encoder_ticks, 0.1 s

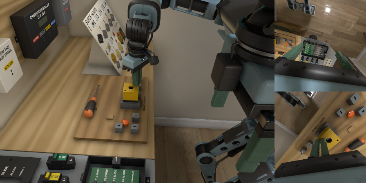R joints 128 29 -101 108 -84 82 -66, 465 -97 107, 0 -1 -100, 60 80 0, 8. L joints 32 121 28 121 133 -98 41, 327 351 350, 0 0 -100, 0 100 0, 110. Torso joints 382. Base. Camera 468 561 578, -1 -79 -62, -100 -1 2
3506,2376,901,3274,1089,2980,1302,8,2414,3424,2366,3420,3560,938,2510,110,382,0,0,2048

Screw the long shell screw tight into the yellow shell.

3510,2372,883,3270,1094,2965,1617,0,2411,3423,2364,3423,3557,942,2510,110,386,0,0,2048
